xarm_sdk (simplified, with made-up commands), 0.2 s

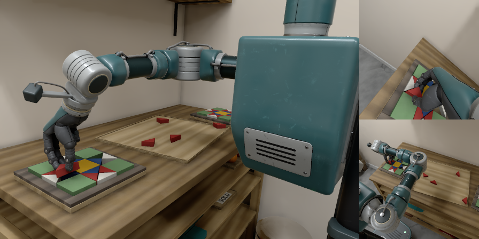R 452 241 64, -14 -2 -99, 98 13 -14, 19, tips 15 28 124, 24 62 126, 6 63 126, -10 42 60, -22 40 55. Base. Camera -108 494 330, 64 -73 -26, -74 -67 5
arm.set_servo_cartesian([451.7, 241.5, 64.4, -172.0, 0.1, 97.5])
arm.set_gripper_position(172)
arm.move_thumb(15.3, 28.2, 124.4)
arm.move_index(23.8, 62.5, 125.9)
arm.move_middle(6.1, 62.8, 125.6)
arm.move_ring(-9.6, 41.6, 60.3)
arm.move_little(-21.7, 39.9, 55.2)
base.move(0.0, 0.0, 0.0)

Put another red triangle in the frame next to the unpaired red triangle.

arm.set_servo_cartesian([453.0, 240.7, 59.3, -172.1, -0.6, 96.4])
arm.set_gripper_position(39)
arm.move_thumb(16.1, 32.4, 123.1)
arm.move_index(23.6, 59.7, 125.0)
arm.move_middle(6.1, 59.8, 124.8)
arm.move_ring(-9.7, 41.8, 60.1)
arm.move_little(-21.4, 39.9, 55.1)
